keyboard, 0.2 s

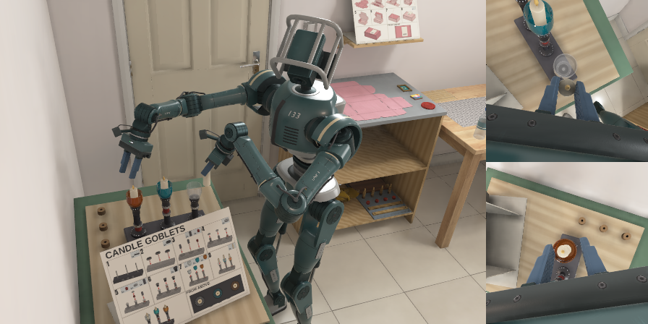R -359 953 1329, -30 88 -36, -77 0 64, 40. L -97 976 1388, -48 86 18, 34 -1 94, 24. Base. Camera 2115, 2 56 83, 100 -3 0

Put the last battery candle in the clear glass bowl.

L> a21 r3 w6 q1 x10
